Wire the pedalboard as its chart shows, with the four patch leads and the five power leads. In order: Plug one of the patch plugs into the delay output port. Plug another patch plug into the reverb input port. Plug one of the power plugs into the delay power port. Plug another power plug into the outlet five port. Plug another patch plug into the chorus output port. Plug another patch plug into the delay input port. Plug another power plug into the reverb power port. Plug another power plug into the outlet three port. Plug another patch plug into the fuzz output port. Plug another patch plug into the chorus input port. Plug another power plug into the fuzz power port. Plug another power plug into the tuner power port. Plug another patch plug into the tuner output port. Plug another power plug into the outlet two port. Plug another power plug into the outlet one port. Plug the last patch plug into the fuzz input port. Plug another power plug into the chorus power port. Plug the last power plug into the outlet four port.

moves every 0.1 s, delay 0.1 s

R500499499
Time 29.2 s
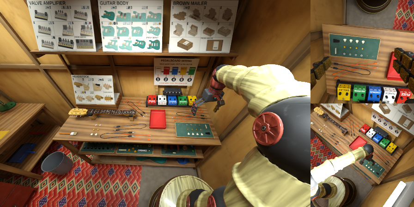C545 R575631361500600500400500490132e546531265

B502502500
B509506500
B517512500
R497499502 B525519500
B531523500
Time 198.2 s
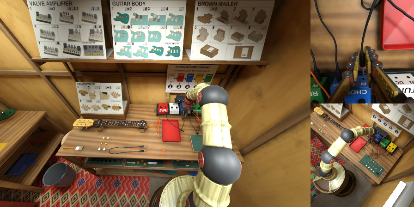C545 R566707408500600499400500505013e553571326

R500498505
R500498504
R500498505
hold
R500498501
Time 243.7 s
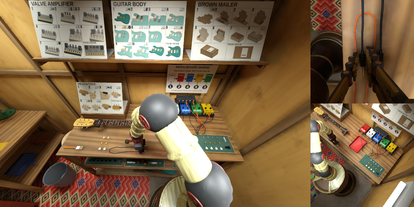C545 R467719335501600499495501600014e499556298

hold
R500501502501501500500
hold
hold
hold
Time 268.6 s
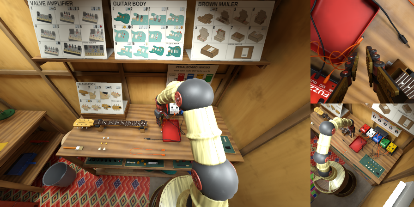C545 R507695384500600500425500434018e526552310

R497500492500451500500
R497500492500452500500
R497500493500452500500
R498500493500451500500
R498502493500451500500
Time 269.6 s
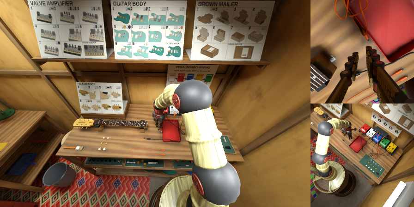C545 R503699378500600500584500446018e524552308

R499521497500467500500
R501529498500481500500
R502529498500491500500
R502520499
R507510499
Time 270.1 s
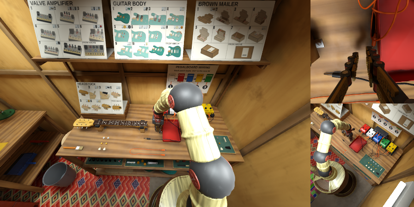C545 R503712377501600500599499487018e522558313

R512501498
R513498498
R512498499
R511499499
R510498499
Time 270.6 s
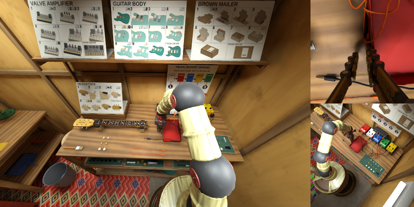C545 R508714377500600501599500487018e524559315

R509498499
R508498499
hold
R503499499
hold
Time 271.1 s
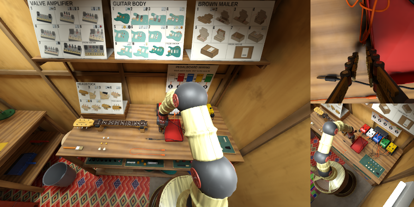C545 R511714376500600500599500487018e526559315

hold
hold
R502503497
R503509495
R504512496500502500500
R503510501500504500500
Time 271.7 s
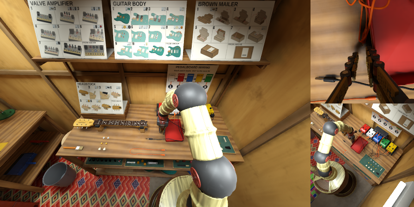C545 R512715376500600500599500487018e526560316

R502506507
R502502511
R502499512
R502498510
R502498507
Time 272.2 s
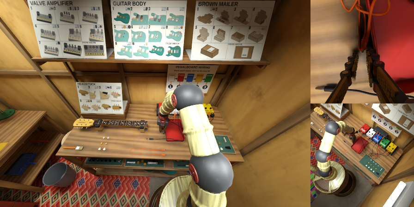C545 R513719379501600500599499483018e526564320

R502498506
R502498504
hold
hold
hold
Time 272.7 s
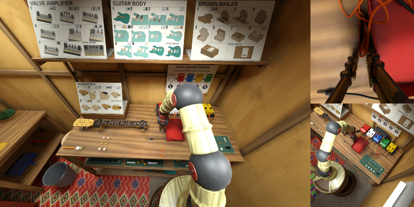C545 R513719382501600500599499484018e526565321

R501499499500500501482
R501499500
hold
hold
hold
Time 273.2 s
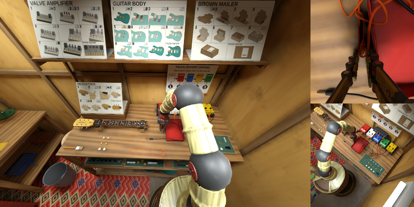C545 R513720383500600500599500484011e526565321

hold
R501498499
hold
hold
hold
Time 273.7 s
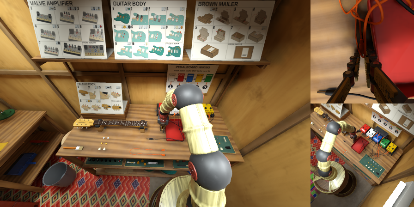C545 R513719383500600500599500484009e526565321

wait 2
R499497492
R498497484500501500500
R496497480500503500500
R493497480500505500500
R490498481500508500500
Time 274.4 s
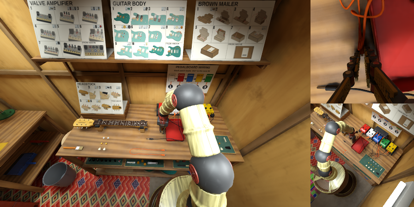C545 R512719377500600500598500481009e525562318

R488499483500509500500
R488500486499507500500
R489500489499505500500
R494500494
hold
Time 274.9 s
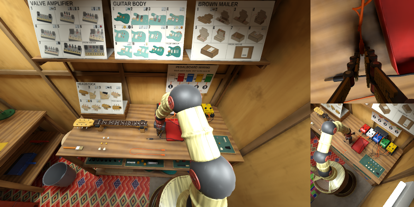C545 R506719370501600500595499469009e521561315

R501498499500500501500
hold
hold
R501498499500500500511
hold
hold
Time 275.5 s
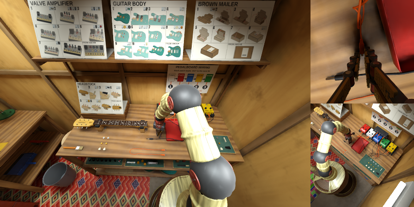C545 R505719369500600500595500468009e521561315

hold
hold
hold
hold
hold
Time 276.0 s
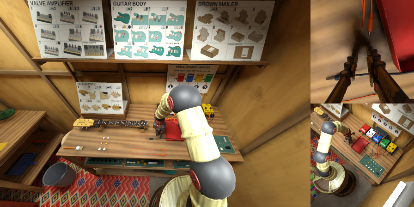C545 R505719369500600500595500468021e521561315

R503498507
R506498514
R507498515
R505499513
R503500507
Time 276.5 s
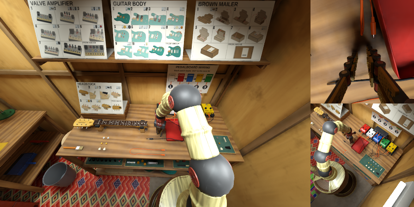C545 R507719374500600500595500468021e522562317

R502501502
R501501500501500500500
R501501499
hold
hold
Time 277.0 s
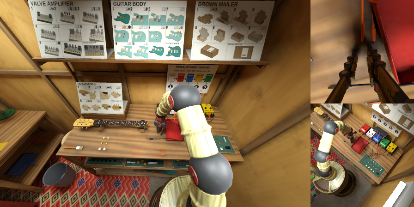C545 R507720376500600500595500468021e523563319

R505499495500496500494
R510496491500492500500
R515496490500490500495
R517497494501490500500
R516499500500492500500
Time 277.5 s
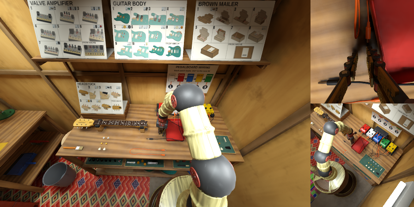C545 R511719373500600500597500478020e525561316

R512499506
R506500512500499500500
R503499517
R502499518
R502498517
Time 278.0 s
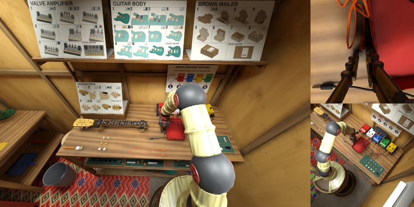C545 R516719379500600500599500485016e527563319

R502498514
R502498514
R503498513
R503499511
R502500507
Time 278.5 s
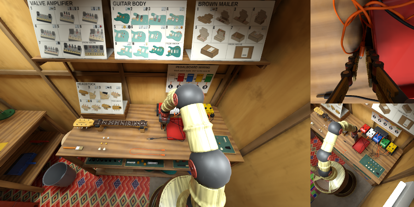C545 R516719387500600500599500485016e528566323

R501501502
hold
hold
R500499499500500500484
R500498499
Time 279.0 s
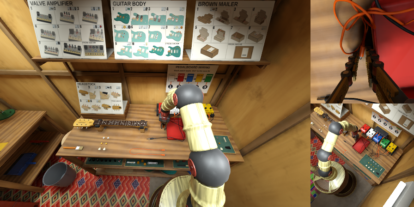C545 R516720389500600500599500485016e528567324

R500498499
hold
hold
hold
hold
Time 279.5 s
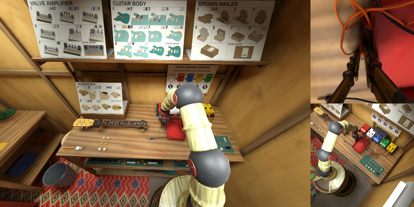C545 R516720389500600500599500485010e528567324

hold
hold
hold
hold
R500487498
R500474496
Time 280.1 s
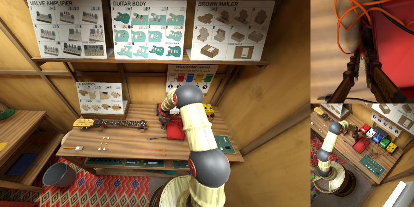C545 R516719388500600500599500485009e528567324

R501465494
R505465491500501500500
R514476485
R524488479499502500500
R529496475499502500500
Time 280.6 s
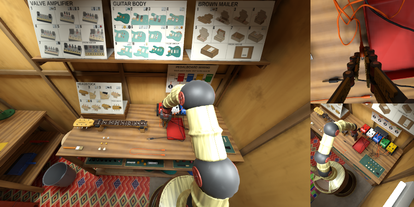C545 R520705383500600501599500484009e530557314

R529500475500502500500
R524509476
R519518481500501499500
R511525489499501499500
R505527494
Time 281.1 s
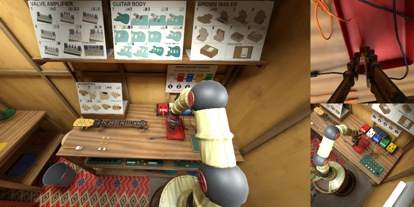C545 R532710372500600500598500481009e536554310

R502520497
R502512497
R502504497
hold
hold
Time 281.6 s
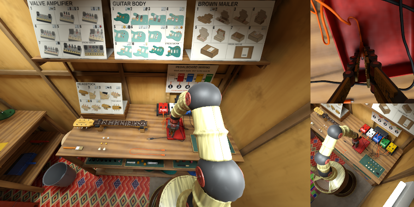C545 R533719370500600500598500480009e537559315

hold
hold
hold
R501499499501500500514
hold
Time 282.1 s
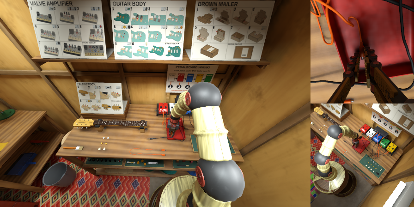C545 R533719371500600500598500480009e537559315

hold
hold
hold
hold
hold
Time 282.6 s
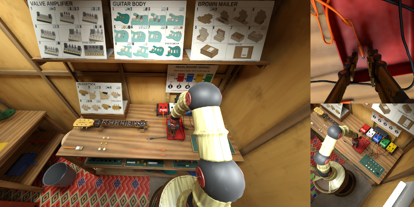C545 R533718371500600500598500480023e537559315

hold
hold
hold
R502499505
R503498511
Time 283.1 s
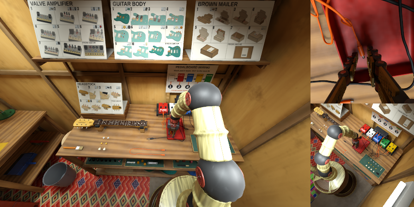C545 R533718371500600500598500480023e537559315

R503499512
R502500509
R502501504
R501502501
R501503499
